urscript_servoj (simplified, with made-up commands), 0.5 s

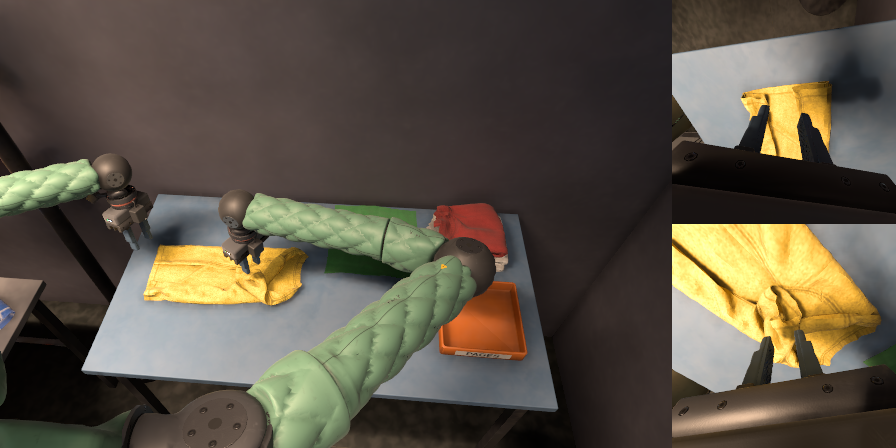R joints 68 57 -82 121 76 -87 20, 631 -245 92, -3 2 -100, 69 -72 -3, 27. L joints 86 30 -98 97 97 -83 -58, 738 33 115, -22 -3 -97, 81 -56 -16, 36. Torso joints 687. Base. Camera -86 -366 1097, 63 -9 -77, -15 -99 -1
right: servoj([1.1888, 0.9982, -1.4287, 2.1165, 1.3223, -1.5176, 0.3471])
right: rq_move(192)
left: servoj([1.4967, 0.5275, -1.7178, 1.6994, 1.6959, -1.4477, -1.0134])
left: rq_move(171)
set_torso([0.687])
set_base([0.000, 0.000, 0.0000])

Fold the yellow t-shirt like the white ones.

right: servoj([1.1488, 0.9898, -1.4475, 2.1419, 1.2453, -1.4988, 0.6369])
set_base([0.000, 0.000, -0.0001])
